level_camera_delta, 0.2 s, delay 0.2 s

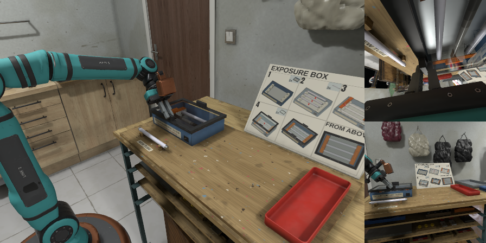R -79 395 836, 42 74 -52, 77 1 63, 12. Base. Camera 498, -3 46 89, 100 6 0

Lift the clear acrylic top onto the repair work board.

R500494500500500499488 B500500500
